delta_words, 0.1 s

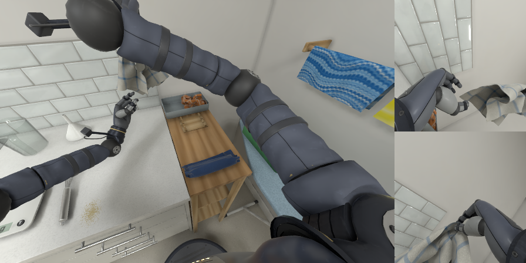R -198 88 471, -12 67 73, -11 -74 66, 0, tips 15 41 126, 17 54 126, 6 45 63, -10 43 56, -22 42 51. L -264 313 500, 73 -55 40, 52 8 -85, 22, tips 15 -21 125, 15 -73 126, 6 -43 74, -10 -40 66, -22 -39 60. Base. Head -20 46. Camera 1442, 0 72 70, 100 0 0

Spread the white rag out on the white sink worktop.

R right 1 up 8 near 1 tipaway 0t503529488i504473487m500500501r500500500l501499501 L right 14 up 14 away 10 tipaway 1 cw 2 tipright 2t500500500i501500500m500500500r500500500l500500500
